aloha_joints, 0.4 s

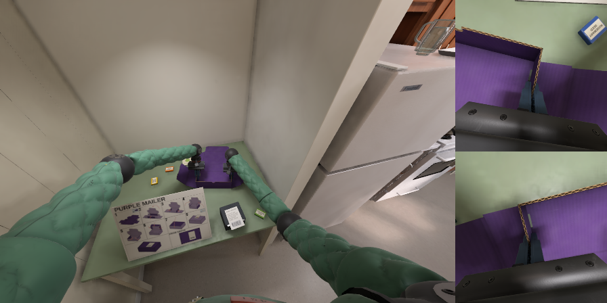R joints 32 8 -31 70 23 -97 31, 836 -87 48, -6 0 -100, 9 100 0, 3. L joints 67 18 -102 51 96 -81 29, 854 154 44, -39 3 -92, 7 100 0, 3. Torso joints 927. Base. Head -5 41. Camera 152 -6 913, 74 -6 -67, -8 -100 0
[1.172, 0.321, -1.781, 0.891, 1.675, -1.415, 0.499, 0.02, 0.555, 0.131, -0.538, 1.227, 0.401, -1.698, 0.540, 0.02, 0.927, 0.000, 0.000, 0.000, -0.079, 0.720]

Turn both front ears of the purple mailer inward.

[1.172, 0.324, -1.780, 0.898, 1.673, -1.413, 0.501, 0.39, 0.554, 0.132, -0.539, 1.229, 0.400, -1.699, 0.540, 0.39, 0.927, 0.000, 0.000, 0.000, -0.079, 0.720]
